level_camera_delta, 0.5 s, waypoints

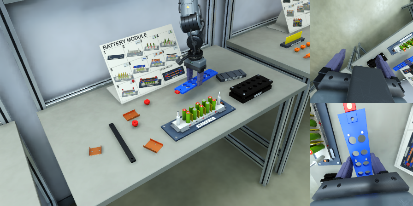R 143 660 1061, 0 100 1, -66 -1 76, 53. L 544 398 764, 0 100 0, -95 0 31, 94. Base. Camera 747, -5 59 80, 100 8 0

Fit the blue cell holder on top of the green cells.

R485441312500515499490 L500500500 B500500500
